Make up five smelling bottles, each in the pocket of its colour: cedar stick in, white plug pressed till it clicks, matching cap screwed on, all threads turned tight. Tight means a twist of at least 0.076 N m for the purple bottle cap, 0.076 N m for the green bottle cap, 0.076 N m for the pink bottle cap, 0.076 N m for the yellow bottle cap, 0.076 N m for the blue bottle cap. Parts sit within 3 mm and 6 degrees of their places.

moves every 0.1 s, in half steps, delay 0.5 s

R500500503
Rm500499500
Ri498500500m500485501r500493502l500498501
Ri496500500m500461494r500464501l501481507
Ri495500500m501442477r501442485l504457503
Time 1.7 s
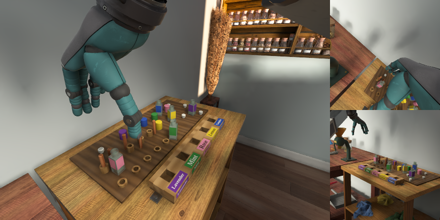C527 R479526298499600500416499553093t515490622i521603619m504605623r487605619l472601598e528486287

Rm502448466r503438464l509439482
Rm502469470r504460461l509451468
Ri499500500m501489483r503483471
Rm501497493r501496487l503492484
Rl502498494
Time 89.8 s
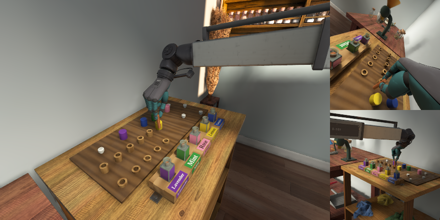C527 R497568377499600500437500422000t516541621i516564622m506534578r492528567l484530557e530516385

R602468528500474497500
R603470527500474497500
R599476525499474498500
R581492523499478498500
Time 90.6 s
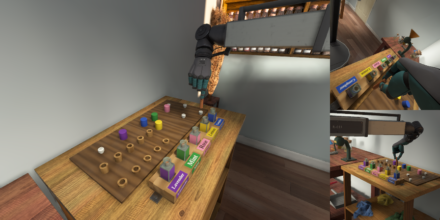C527 R543553388499600500472500404000t516542621i516564622m507532571r492528565l483531556e564502397

Rt502509497
hold
R501502502494500502500
R501504504488500504500
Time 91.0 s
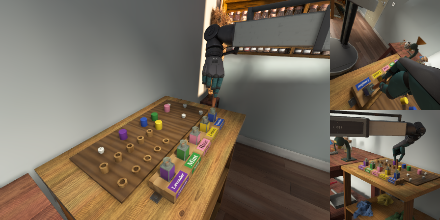C527 R551554390500600500479500402000t516542621i516564622m507532571r492528565l483531556e568503399

R501506504486500505500
R501508504488500504500
R501512504
R501516502
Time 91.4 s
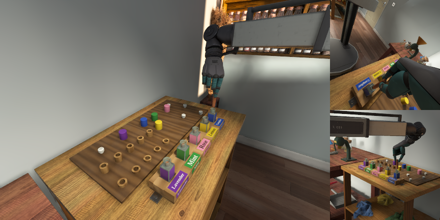C527 R551554390499600498479498402000t517541621i516564622m507532571r492528565l483531556e568503400

R500524500498500501500
R498534501
R498540501
R500538500
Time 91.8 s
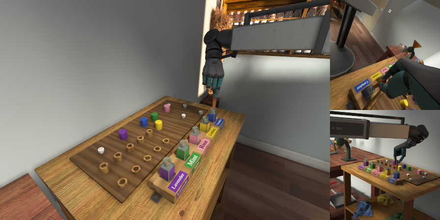C527 R551556391497600491479490403000t517542621i516564622m507532571r492528565l483531556e569506403

R500526500
R500518500
R498510501t500509497i501490498
R498506501
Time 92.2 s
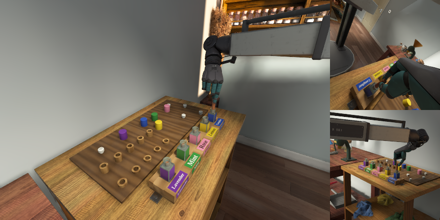C527 R551562391496599490479489403000t517542621i516564622m507532571r492528565l483531556e570511404

hold
R500502500
hold
hold
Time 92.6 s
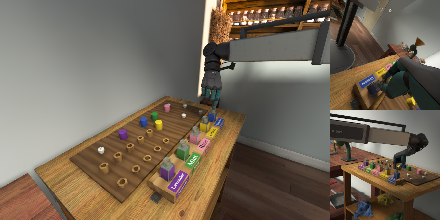C527 R551567391496599490479489403000t517541622i516564622m507532571r492528565l483531556e570517404

Rt500507497i501493498
R498500501500498500500t500502499i500498499r500500499l501500500
Rt500499500i500501500r500500501l501500500
Rr499500500l499500500
Rt500499500i500501500r500500499l499500500
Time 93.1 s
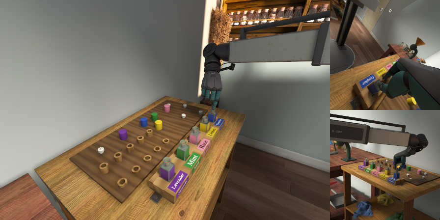C527 R551568391496599490479489403000t516541622i516564622m507532570r492528565l483531556e570517404

Rt500499500r500500499
Rt500499500l501500500
R499488506502504499500t500495500i500504500
R495468514502508499500t500487500i500509501m500501507r500500504l500500506
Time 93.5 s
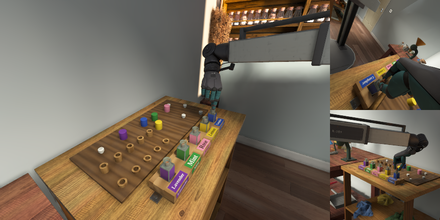C527 R551568391496599490480489403000t517540622i515566622m507532570r492528566l483531556e569517404

R489480535503518498500t499482500i500513501r499502509l499500507
R482518560506528495500m500503512l499501510
R477544571509532496500r500501505l500500505
R477554571509534496500i499500500r500501503l500501504
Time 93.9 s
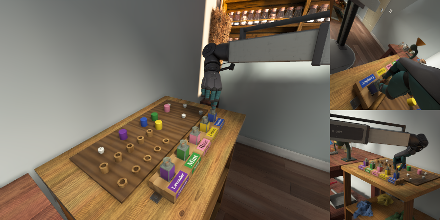C527 R551567391497599490480489403000t516539622i515566622m507532570r492528565l483531556e569517404

R482556557509530496500m499501503r500501503l500501502
R486554539508524497500i500497500m499501503r500501503l500501502
R492540520503514498500l500501504
R497516507502506499500i500497500m500501502
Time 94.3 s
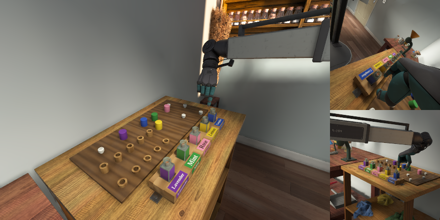C527 R548568402498600495462494408020t515522622i516579623m507535582r491530574l482531565e570517412

Rl500500503
R500500500
Rt500499500i500497500m500500501
R500506500t500503500i500491499
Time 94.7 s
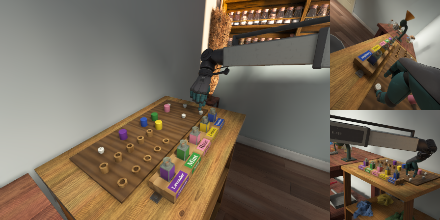C527 R545578411500600499446499416021t515521622i515577623m506536585r491531577l482532567e570523417

R500516500501500502500t500504500i501490499
R500522500
R500524500t500504500i500498500
R498520501t500504500
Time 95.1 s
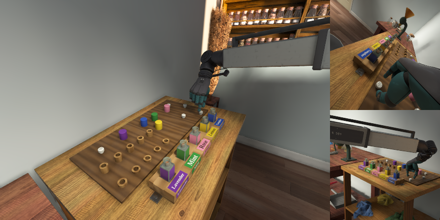C527 R545579412500600500445500416020t515521622i515575623m506536586r492531578l482532570e570525417

R498514501t500504500
Rt499504500i500498500
R500502500t499505500i500497500
Rt500505500
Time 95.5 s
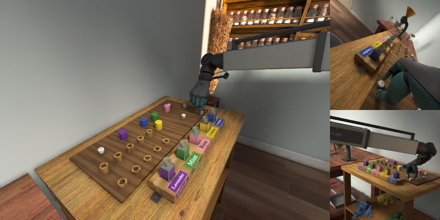C527 R545583412500600500445500416012t515524622i516565622m506536587r492531578l482532570e570528417

Rt500505500i501496499
Rt500505500i501495499
Rt500502499i500499500
Rt501507497i501495499m500499498r500500498l501500499
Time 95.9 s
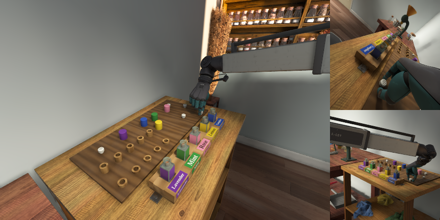C527 R545585412500600500445500416007t515528622i515565623m506536587r492531578l482532570e570530417

Rt501511496i501490498m500498496r500499496l501499496
Rt502512496i502488497m500498496l502499496
Rm500498496r500499496l502499496
Ri502488497m500498496r500499496l502500496
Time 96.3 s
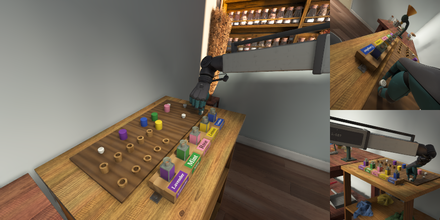C527 R545585412500600500445500416003t515531623i516562622m506536587r492531578l482532570e570530417

Rt501512496m501498496r500499496l501499496
Rm501499496r500499496l501499496
R500494500500498500500m500499496r500499496l500499496
R500482500500496500500m500499496r500499496
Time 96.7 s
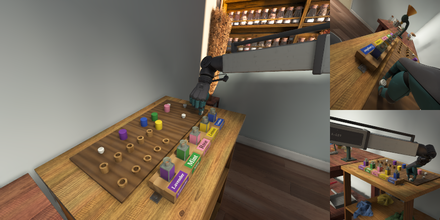C527 R545586412500600500445500416001t515532621i516562622m506534583r492530575l483531566e570530417

R501460494500490500500t502512496m500499496r500499496
R502440486500484500500m500499496r500499496l501501498
R507432468500478500500
R510432446499474498500m500500497r500500497
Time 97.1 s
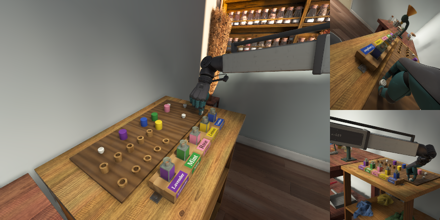C527 R545585412500600500446500416000t515533621i516562622m507532578r492529570l484530561e570530417

R516442429499472498500
R518452423499472498500
R516474429499476498500m500501498r500501498
R511500450499482498500
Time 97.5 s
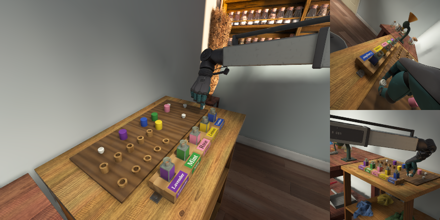C527 R546574408499600501455500410000t515533621i516562622m507531573r492528566l484530558e569520414

R505512472497488500500
hold
R500502500
hold
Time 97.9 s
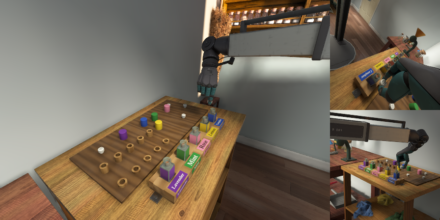C527 R549564394500600501472501404000t515533621i516562622m507532572r492528566l484531557e568512404

hold
R501502502
R502506503498500501500
R502510503t503512496r499500498
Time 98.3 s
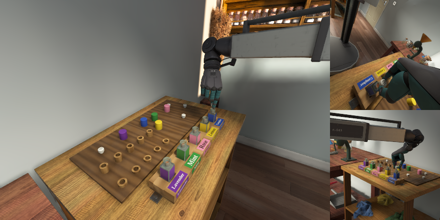C527 R550565389500600500479500402000t515533621i516562622m507532570r493529565l484531557e567512397

R500514503
R498514501
R499510498
R500506500
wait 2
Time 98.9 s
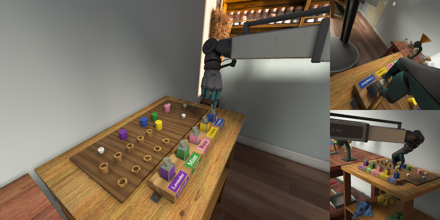C527 R551566389500600499479499402000t515533621i516562622m507532570r492529565l484531557e568513398

hold
hold
hold
Rt502511497i501489497
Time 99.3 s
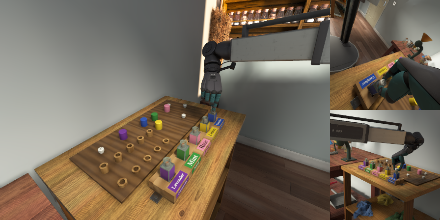C527 R551568389500600499479499402000t516533621i516562622m507532570r492528565l484531557e568515398

Rt501505499i501495499r500500499l500500501
R498502501500498500500t500499500i501500500r500500501l501500500
Ri500501500r500500499l501500500
Rr500500499l501500500
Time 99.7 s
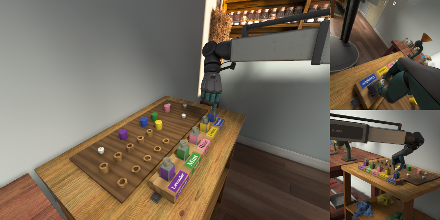C527 R551568389500600499479499402000t516533621i516562622m507532570r492528565l484531557e568515398

Rt500499500i499501500r500500499
R500500500t500498500i500501500
Rt500494500i500506501m500500502r500500501l500500502
R496484505500504500500t500491500i500510501m500501508r499500503l499500505
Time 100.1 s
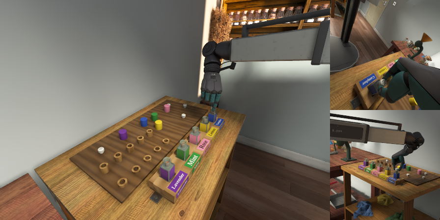C527 R551568389500600499480499402001t516531622i517563622m507532570r492528565l484531557e568515398

R494464512500510500500t499491500i499510500m500501506r499502506l499501510
R485466528500518500500m500502510r499502506l499501507
R475482550500528500500r500501505
R467496563500532500500t500499500m499502506r500501503l500501502
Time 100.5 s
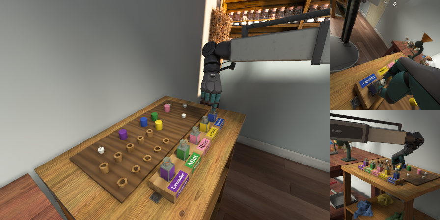C527 R551568389500600499480499402004t516530622i516564622m507532570r492528565l484531557e568515398

R466504566500534500500r500501503l500501502
R466508566501534502500m500501503r500501504l500501505
R466510566503534500500m500501503
R466512566502534499500l500500504
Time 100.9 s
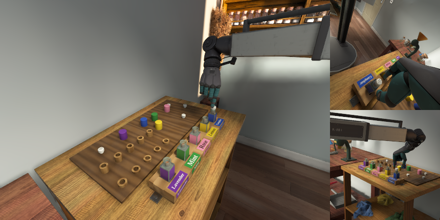C527 R548563393500600499470499405019t515521622i515574623m507534579r491530572l482531564e568510403

R468514565500534500500m500501502
R467520563501534502500
R467524561503534500500
R471532558502534499500
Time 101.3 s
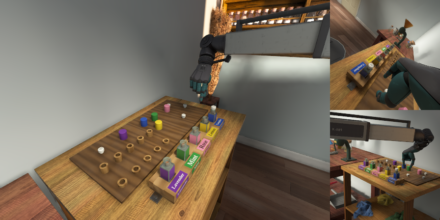C527 R542563406499600499450499414020t515520622i515575623m506535584r492531576l482532567e567511412

R474542553502534499500
R483550537503532500500
R490552520501526502500
R496536508501516502500
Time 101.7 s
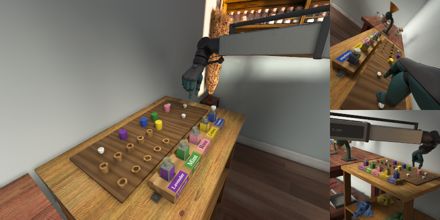C527 R535566420500600499429499429021t515520622i515575623m506536586r492531578l482532570e565514422

R498516501
hold
R500500500
hold
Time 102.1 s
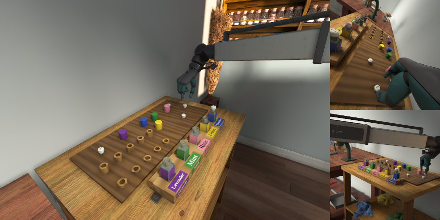C527 R529576431500600500413500451021t515520622i515575623m506536587r492531578l482532570e565523428

hold
hold
hold
R498510501t500502500i500491499
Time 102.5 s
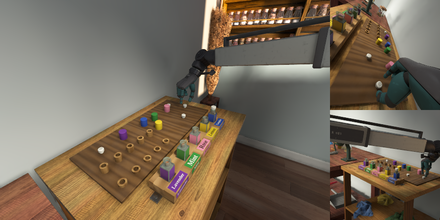C527 R529579432500600500411500455021t515520622i515575623m506536587r492531578l482532570e565525427

R497520500t500505500i501488499
R497524500i501491499
R498522501t500504500i500497500
R500518500t500503500i500499500
R500514500t500504500
Rt500504500i500498499
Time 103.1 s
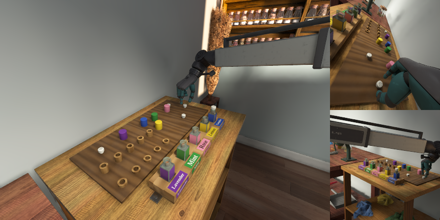C527 R528581432500600500411500455015t515522622i515568623m506536587r492531578l482532570e565527427

Rt500504500i501496499
Rt500505500i500498500
Rt500505500i500503501
Rt500505500
